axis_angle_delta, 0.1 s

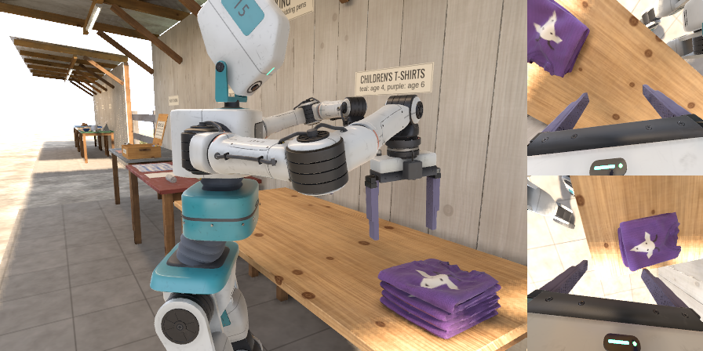R 487 -206 250, 9 7 -99, 95 29 10, 128. L 429 132 260, 3 0 -100, -98 19 -3, 128. Base. Camera 250 -997 506, -9 98 -18, 100 9 0

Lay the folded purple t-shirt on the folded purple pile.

right position: -1.2 -0.5 0.1; rotation: -0.59 0.45 -0.67 1.5
left position: -1.0 0.8 0.2; rotation: 0.14 0.40 -0.90 3.3
base: 0.0 0.0 0.0
